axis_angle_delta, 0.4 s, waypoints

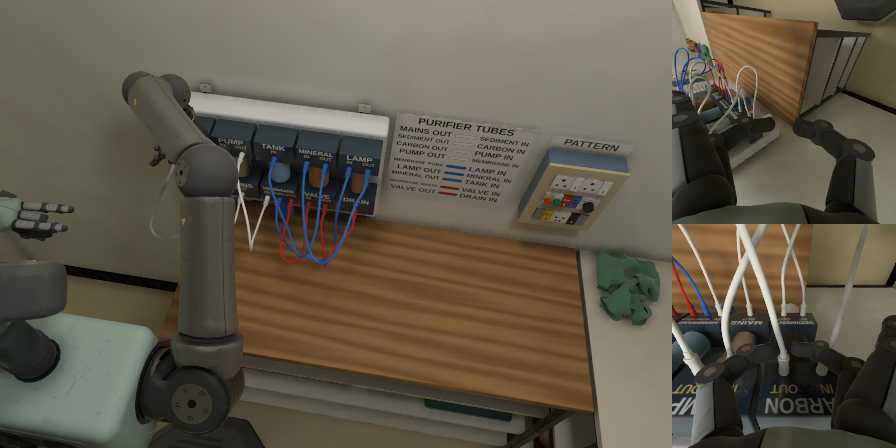R 634 -19 377, 8 0 -100, -7 100 0, 14, tips 0 -17 129, 23 102 129, 0 15 130, -23 103 129. L 407 269 321, 14 -70 -71, 0 71 -70, 18, tips 0 18 129, 23 -101 131, 0 -17 131, -23 -102 130. Base. Camera -133 -471 1329, 56 8 -83, 16 -99 2

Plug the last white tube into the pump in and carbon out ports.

right position: -2.9 -0.5 6.8; rotation: 0.85 -0.30 -0.44 0.6; gripper: 1.8; thumb: 0.0 -0.1 0.0; index: 0.0 0.0 0.0; middle: 0.0 0.2 0.0; ring: 0.0 0.0 0.0
left position: 0.0 0.0 0.0; rotation: -0.23 0.97 0.11 0.1; gripper: 1.8; thumb: 0.0 0.0 0.0; index: 0.0 -0.2 -0.2; middle: 0.0 0.0 0.0; ring: 0.0 0.0 0.0
base: 0.0 0.0 0.0
